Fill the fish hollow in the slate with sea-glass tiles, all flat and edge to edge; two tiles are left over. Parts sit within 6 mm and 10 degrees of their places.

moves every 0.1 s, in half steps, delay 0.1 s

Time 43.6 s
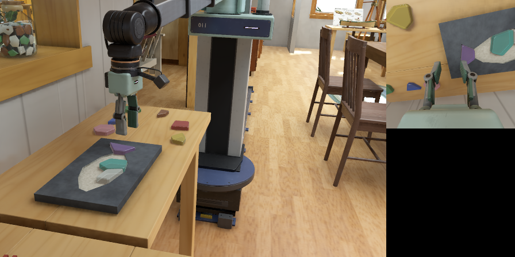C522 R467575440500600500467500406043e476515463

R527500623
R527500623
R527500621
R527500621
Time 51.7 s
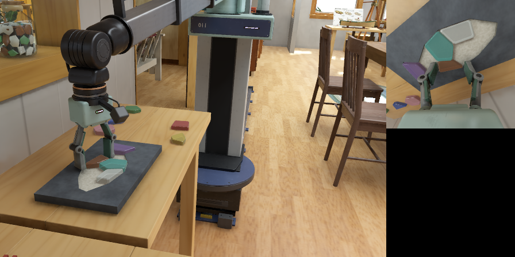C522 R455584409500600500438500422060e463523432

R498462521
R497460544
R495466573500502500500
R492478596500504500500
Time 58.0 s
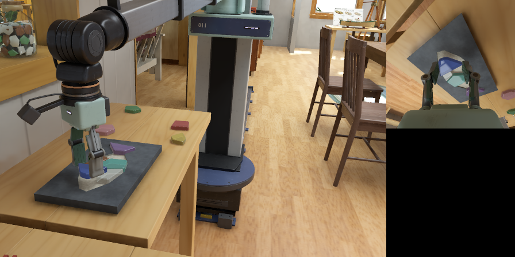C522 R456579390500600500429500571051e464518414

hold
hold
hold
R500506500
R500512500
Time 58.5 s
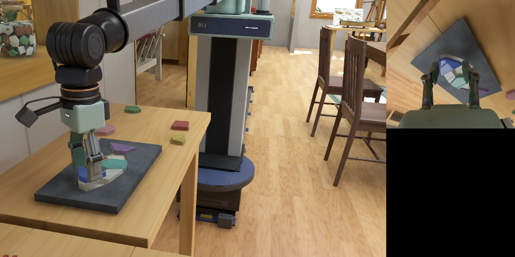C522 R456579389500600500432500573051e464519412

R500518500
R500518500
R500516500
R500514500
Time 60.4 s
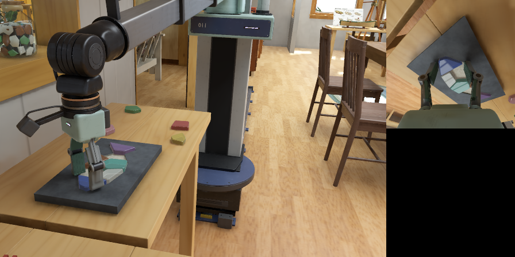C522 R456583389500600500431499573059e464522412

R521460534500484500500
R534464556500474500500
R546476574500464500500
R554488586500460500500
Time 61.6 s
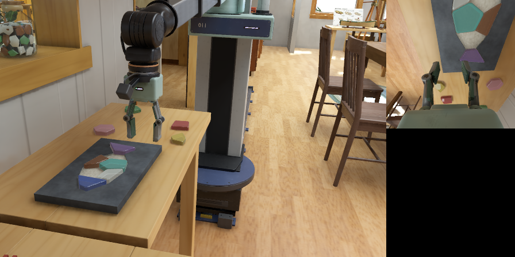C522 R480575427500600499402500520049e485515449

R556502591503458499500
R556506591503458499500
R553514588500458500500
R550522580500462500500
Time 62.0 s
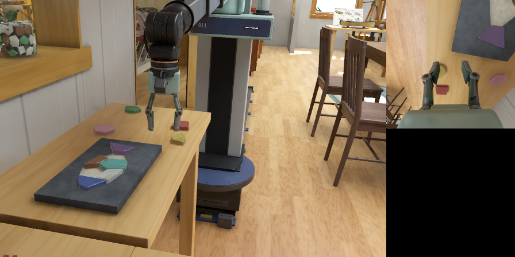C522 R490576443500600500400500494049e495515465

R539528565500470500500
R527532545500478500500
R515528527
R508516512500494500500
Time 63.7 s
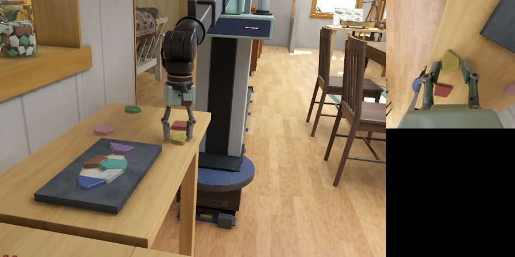C522 R497587454500600500403500475049e503524478

hold
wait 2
R500498500
R500492500
R500484500
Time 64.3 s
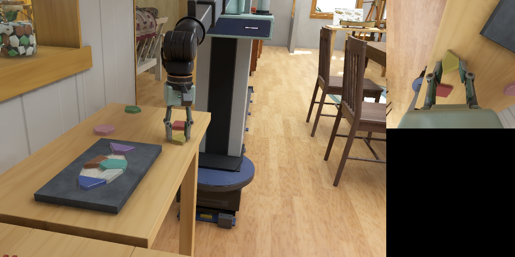C522 R497587454500600500403500475036e503524478

R500472500
R500462500500502500500
R496456494500508500500
R488458487500520500500
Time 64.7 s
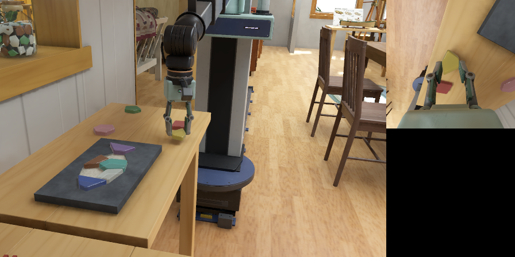C522 R497581454500600500403500476036e502518478

R476466473500538500500
R468476461501556498500
R460486454501570498500
R458494449500576500500
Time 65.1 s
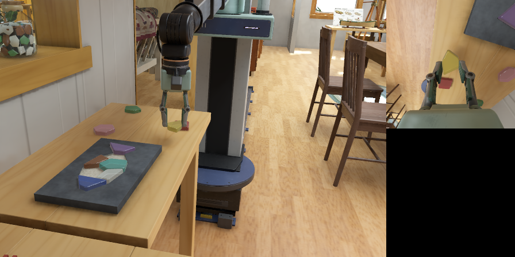C522 R494576451500600500400500494036e500515475

R456498448500578500500
R457500446500578500500
R456500448500578500500
R456500448499578502500
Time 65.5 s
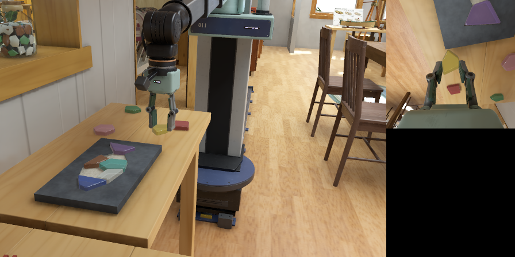C522 R485575440500600500411500545036e491514463

R456500448499578502500
R457500446500578500500
R457500446500578500500
R456500448500578500500
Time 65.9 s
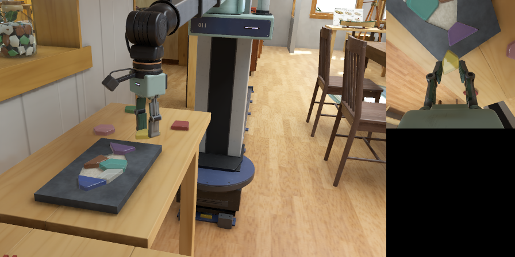C522 R478575431500600500441500581036e484515454

R456502448500578500500
R456504448500578500500
R459508451500572500500
R465510458499564502500
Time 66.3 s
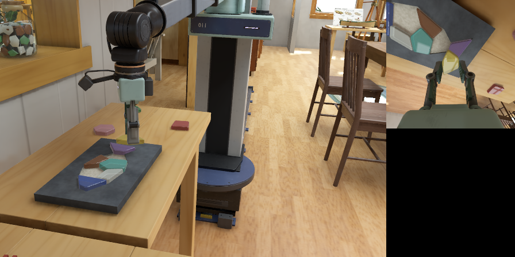C522 R471576423500600500479500598036e478515447

R474512468499548502500
R483514478497532501500
R489510489498516499500
hold
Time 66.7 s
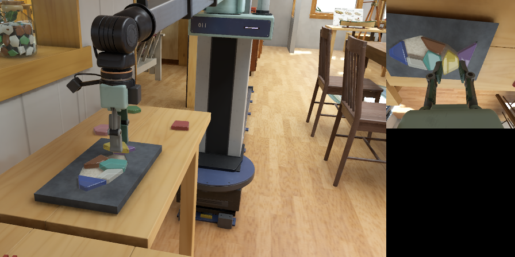C522 R466578417500600500511500599036e474517440

R498500499500502500500
hold
hold
R502504501
R502508501
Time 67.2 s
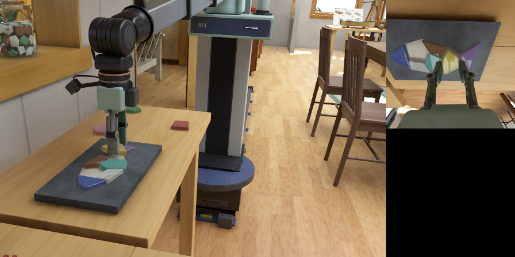C522 R465578416500600500514500599036e473518440

R502512501
R502512501
R502512501
R500510500
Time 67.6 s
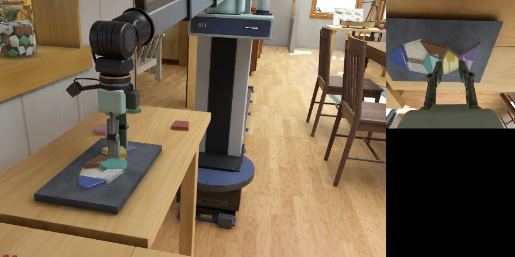C522 R465580416500600500514500599036e473519440

hold
R500504500
R500502500
hold
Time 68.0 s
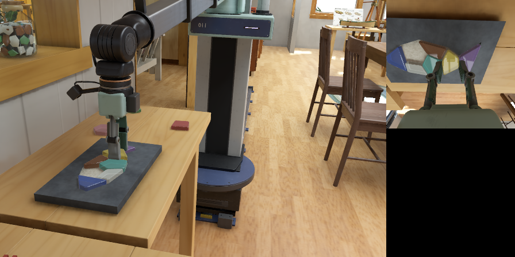C522 R465582417500600500514500599036e473520440

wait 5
R500500500500500500510
R500500500500500500509
hold
hold
R500498500
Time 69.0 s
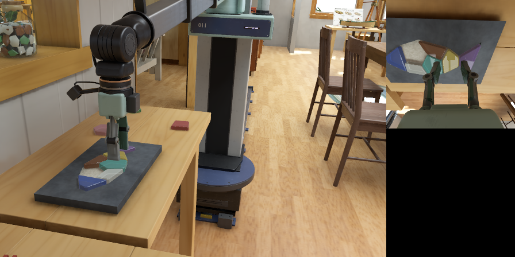C522 R465582417500600500514500599046e473520440

R500490500
R500482504
R500472517500502500500
R497470540
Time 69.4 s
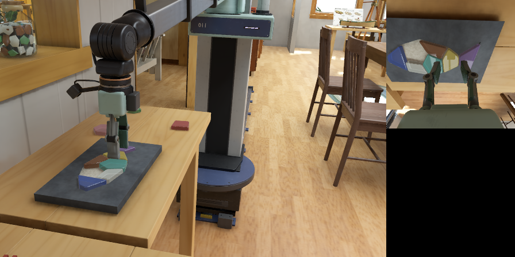C522 R465580417500600500514500599046e473519440

R493474572500504500500
R490484601500506500500
R489492620500508500500
R489496629500508500517
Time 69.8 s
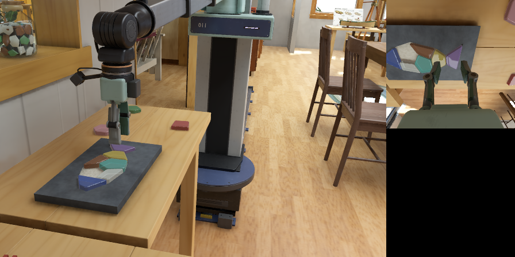C522 R464576427500600500516500599046e473515451

R488498633500508500500
R488500633503508499500
R488500633503506499500
R488500633500506500500
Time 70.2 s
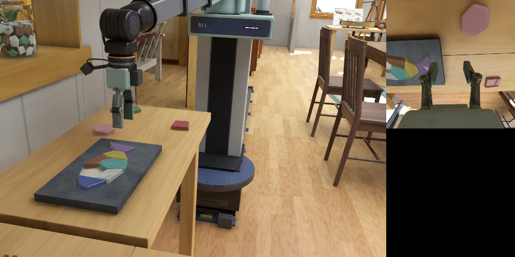C522 R463575450500600500521500598063e472514473

R488500633500508500500
R488500633500508500500
R489500631502508501500
R488502633502508501500
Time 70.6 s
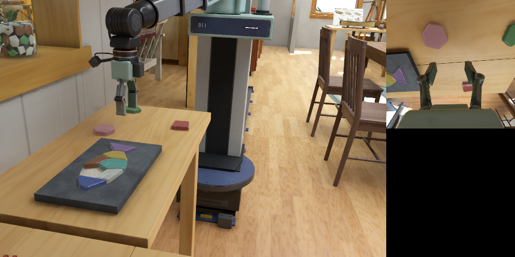C522 R460575476500600500526500597063e471514501

R488504633502508501500
R489512629500508500500
R489520618500506500500
R492530602500504500500
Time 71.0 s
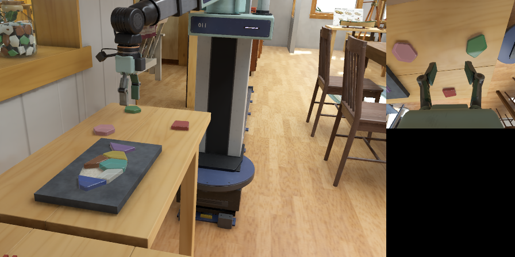C522 R459576497500600500530500595063e471514518

R494534575502504501500
R496530548
R497520523
hold
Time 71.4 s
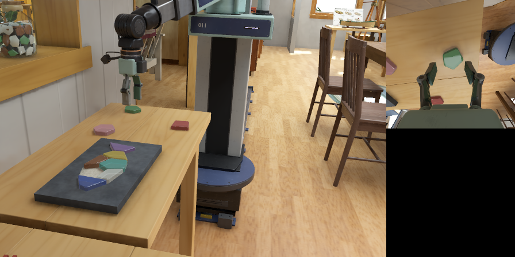C522 R458581511500600500532500595063e471518532

R499502502
hold
hold
R500508500
R500518500
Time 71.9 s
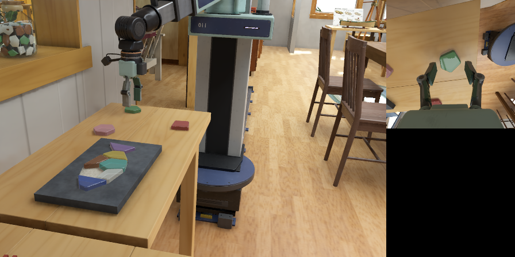C522 R457583513500600500532500595063e470519533

R500522500
R500520500
R500514500
R500510500
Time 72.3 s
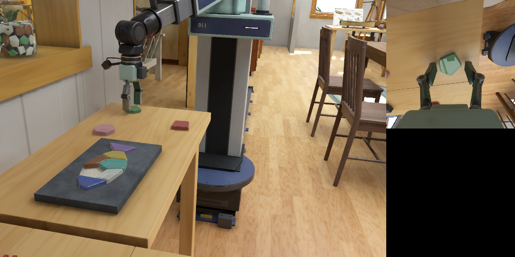C522 R457586513500600500532500595063e470522532

hold
R500502500500500500475
hold
hold
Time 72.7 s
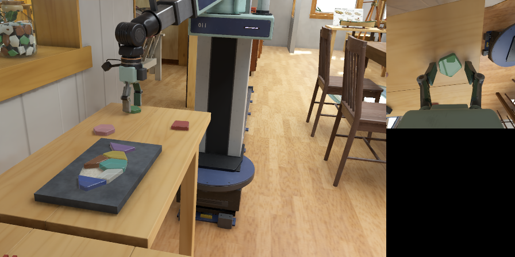C522 R457587513500600500532500595058e470523532

hold
hold
R500492500
R500484500
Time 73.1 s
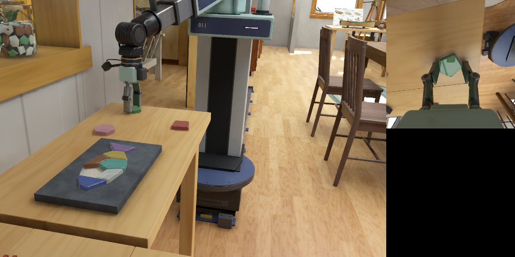C522 R457587513500600500532500595050e470523532

R500470500
R501462498
R501458487500492500500
R501458470500480500500
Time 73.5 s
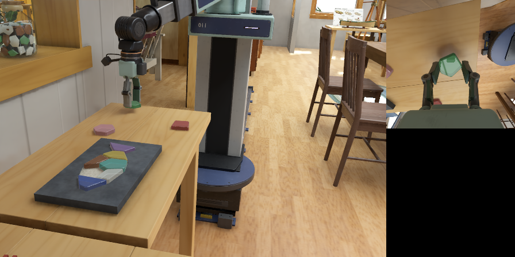C522 R457581512500600500531500595050e471518532

R500466442500460500500
R499476416500444500500
R498486396500432500500
R498494387500424500500
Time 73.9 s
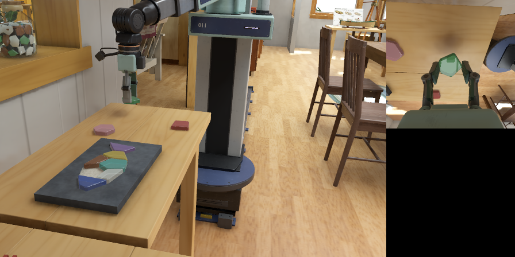C522 R457576502500600500508500600050e470514525

R496498385498422499500
R499500383498422499500
R499500383500422500500
R499500383500422500500
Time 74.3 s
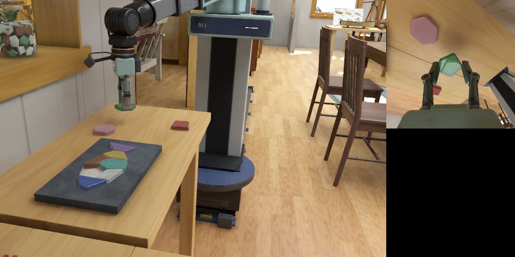C522 R457576482500600500462500592050e468514506

R499500383500420500500
R499500383500420500500
R499500383500422500500
R496500385500422500500
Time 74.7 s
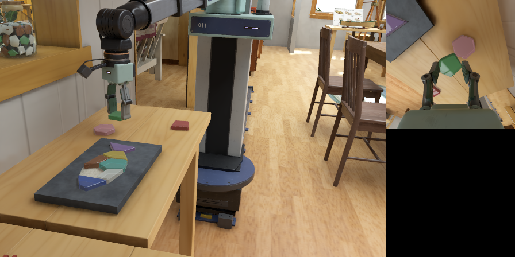C522 R456576461500600500423499564050e467515486

R499498383498422499500
R499498383498422499500
R499498383500422500500
R499500383500420500500
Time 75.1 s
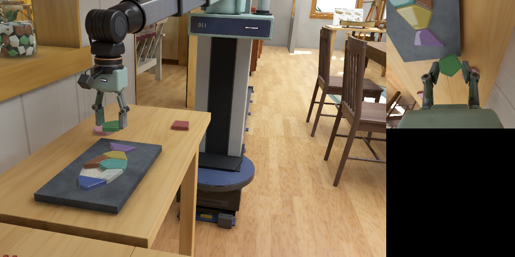C522 R456576441500600500402500522050e466515466

R499500383500420500500
R498500385500420500500
R498502385500422500500
R498504385498422499500
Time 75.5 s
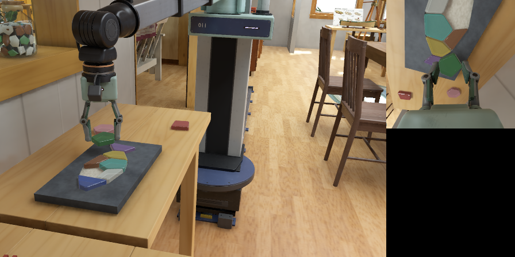C522 R456576420500600500403500474050e465515446

R497508393498428499500
R498510407498436499500
R499512431500452500500
R500512452500468500500
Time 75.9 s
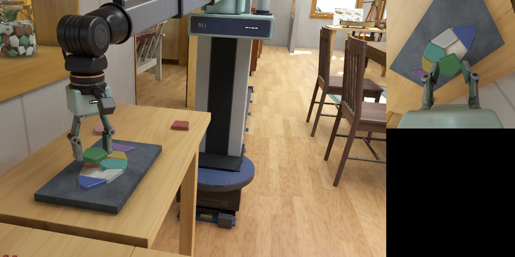C522 R455577402500600500422500437050e463517427

R501510475500484500500
R500504489
hold
hold
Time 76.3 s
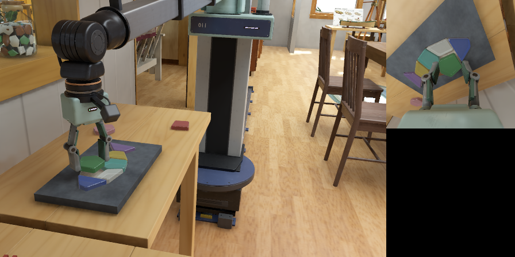C522 R455579398500600500429500429050e463518421

R500504500
R502508501
R502512501500498500500
R500512500
R500512500
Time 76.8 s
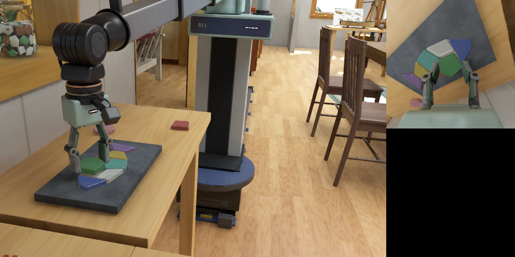C522 R455580398500600500430500429050e463519421

R500510500
R500508500
R500506500
hold
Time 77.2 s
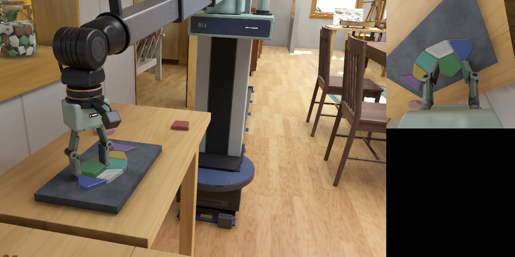C522 R455582398500600500430500429050e463521421

hold
hold
R499502502500500500510
R499502502500500500508
hold
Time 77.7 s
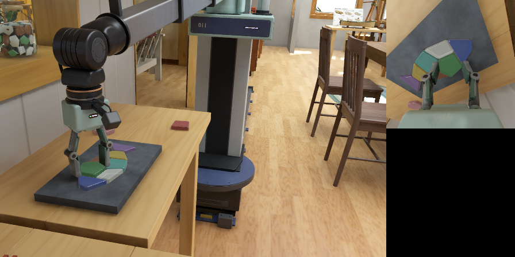C522 R455582398500600500430500429057e463521421

hold
R500498500
R501492498
R501482498500500500538
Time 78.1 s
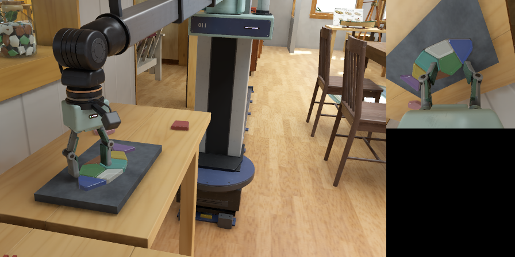C522 R455582398500600500430500429058e463521421

R500466500
R499452502
R493438508
R484428513
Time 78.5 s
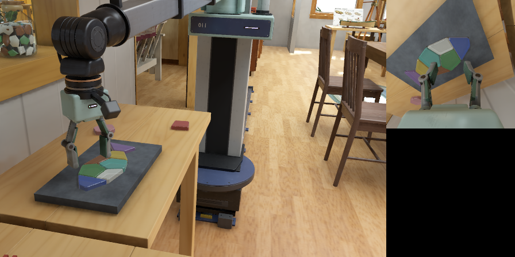C522 R455576398500600500430500429061e463517421

R477428519
R477434519
R484454513
hold
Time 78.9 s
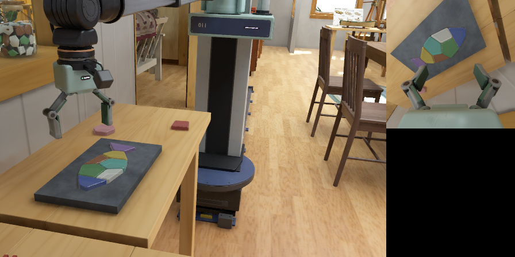C522 R452564401500600500430500429096e461506424

hold
hold
hold
hold
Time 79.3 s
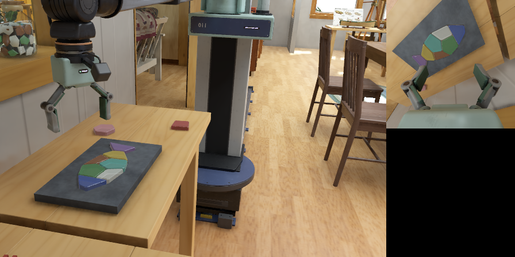C522 R451562401500600500430500429096e460503425

hold
hold
hold
hold
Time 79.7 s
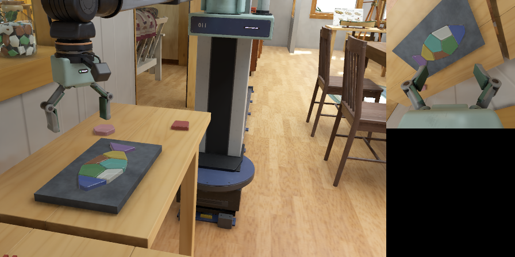C522 R451562401500600500430500429096e460503425

done
